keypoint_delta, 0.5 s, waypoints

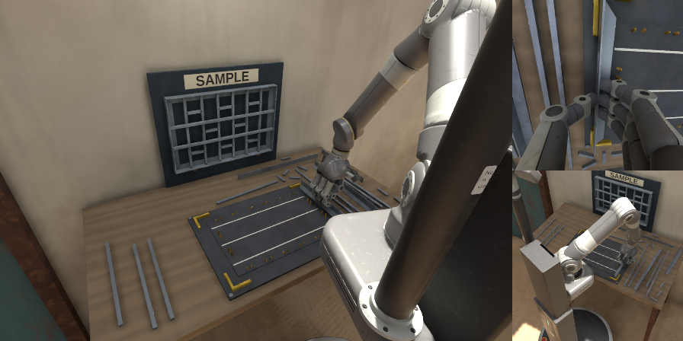R 284 630 825, -11 99 -6, -87 -13 -49, 0, tips 0 -11 175, 30 9 178, 0 9 177, -30 9 177. Base. Camera 680, 2 53 85, 100 -3 0

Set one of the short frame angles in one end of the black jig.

R500512500t500523487i500488495m500488495r500488495 B500500500
